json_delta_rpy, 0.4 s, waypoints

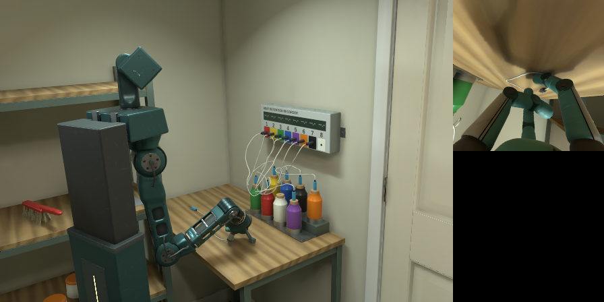R 438 -56 23, 36 59 -73, -75 65 15, 28, tips 0 29 106, 15 9 153, -17 10 153. Base. Camera -727 -948 755, 77 59 -25, 60 -80 -5

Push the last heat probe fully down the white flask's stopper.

{"arm": {"position": {"x": -50.0, "y": -66.7, "z": -3.9}, "rotation": {"roll": 0.3, "pitch": 2.9, "yaw": -3.3}, "grip": 0.26, "thumb": {"thumb_x": 0.0, "thumb_y": 0.0, "thumb_z": -0.1}, "index": {"index_x": 15.2, "index_y": 8.5, "index_z": 1.1}, "middle": {"middle_x": -0.1, "middle_y": -0.4, "middle_z": 0.0}}, "base": {"forward": 0.1, "left": 0.0, "turn_left": 0.0}}
